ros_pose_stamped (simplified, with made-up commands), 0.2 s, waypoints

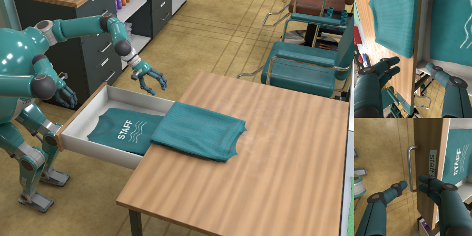R 346 4 82, 48 0 -88, 88 -1 48, 22, tips 0 -20 145, 12 19 147, -12 19 147. L 755 113 205, 67 1 -74, -74 0 -67, 55, tips 0 37 146, 12 -36 146, -12 -35 146. Base. Camera 1335 -1171 1211, -27 72 -64, 93 36 1
right_pose: {position: {x: 0.3464, y: 0.0044, z: 0.0821}, orientation: {x: 0.688, y: 0.683, z: 0.175, w: 0.172}}
right_gripper: {position: 0.0225}
right_thumb: {thumb_x: 0.0000, thumb_y: -0.0204, thumb_z: 0.1453}
right_index: {index_x: 0.0115, index_y: 0.0191, index_z: 0.1466}
right_middle: {middle_x: -0.0115, middle_y: 0.0193, middle_z: 0.1466}
left_pose: {position: {x: 0.7549, y: 0.1128, z: 0.2050}, orientation: {x: -0.661, y: 0.660, z: -0.250, w: 0.255}}
left_gripper: {position: 0.0549}
left_thumb: {thumb_x: 0.0000, thumb_y: 0.0366, thumb_z: 0.1457}
left_index: {index_x: 0.0115, index_y: -0.0355, index_z: 0.1464}
left_middle: {middle_x: -0.0115, middle_y: -0.0352, middle_z: 0.1464}
base: {forward: 0.0000, left: 0.0000, turn_left: 0.000}

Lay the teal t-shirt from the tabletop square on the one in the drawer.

right_pose: {position: {x: 0.3505, y: -0.0021, z: 0.1111}, orientation: {x: 0.688, y: 0.682, z: 0.178, w: 0.174}}
right_gripper: {position: 0.0428}
right_thumb: {thumb_x: 0.0000, thumb_y: -0.0334, thumb_z: 0.1453}
right_index: {index_x: 0.0115, index_y: 0.0321, index_z: 0.1466}
right_middle: {middle_x: -0.0115, middle_y: 0.0323, middle_z: 0.1466}
left_pose: {position: {x: 0.7551, y: 0.1128, z: 0.2052}, orientation: {x: -0.661, y: 0.660, z: -0.251, w: 0.255}}
left_gripper: {position: 0.0552}
left_thumb: {thumb_x: 0.0000, thumb_y: 0.0367, thumb_z: 0.1453}
left_index: {index_x: 0.0115, index_y: -0.0354, index_z: 0.1464}
left_middle: {middle_x: -0.0115, middle_y: -0.0355, middle_z: 0.1464}
